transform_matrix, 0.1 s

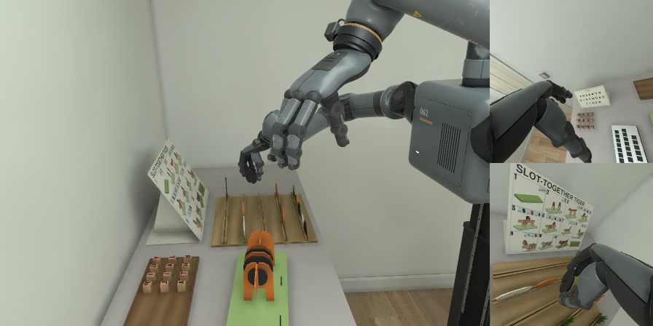R 546 -380 213, 0 -1 -100, 59 -81 1, 46, tips 17 15 124, 26 78 125, 6 77 125, -15 72 121. L 539 333 533, 0 0 -100, -91 -42 0, 96, tips 17 13 122, 29 -106 123, 6 -107 125, -18 -107 121. Base. Camera 686 844 701, -9 -94 -34, -99 11 -4
right matrix: 0.805 0.593 -0.003 0.546 0.593 -0.805 -0.014 -0.380 -0.011 0.010 -1.000 0.213; gripper: 0.046; thumb: 0.017 0.015 0.124; index: 0.026 0.078 0.125; middle: 0.006 0.077 0.125; ring: -0.015 0.072 0.121
left matrix: 0.421 -0.907 -0.001 0.539 -0.907 -0.421 0.000 0.333 0.000 0.001 -1.000 0.533; gripper: 0.096; thumb: 0.017 0.013 0.122; index: 0.029 -0.106 0.123; middle: 0.006 -0.107 0.125; ring: -0.018 -0.107 0.121
base: 0.000 0.000 0.000

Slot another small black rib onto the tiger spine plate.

right matrix: 0.700 0.714 0.007 0.567 0.714 -0.700 -0.008 -0.345 -0.001 0.010 -1.000 0.213; gripper: 0.031; thumb: 0.017 0.018 0.124; index: 0.026 0.076 0.125
left matrix: 0.421 -0.907 -0.001 0.539 -0.907 -0.421 -0.001 0.333 0.000 0.002 -1.000 0.533
